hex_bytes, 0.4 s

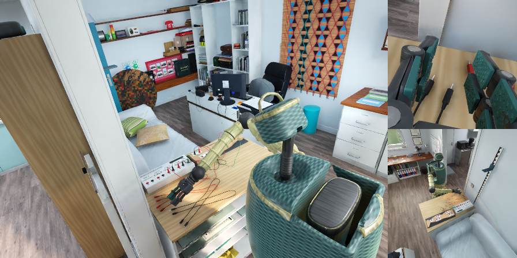R -272 1030 990, -77 49 -41, -48 0 88, 44. Base. Camera 1954, -6 48 88, 99 13 0

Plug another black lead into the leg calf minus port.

6DD73A8CD62C9B98D69B1800800800
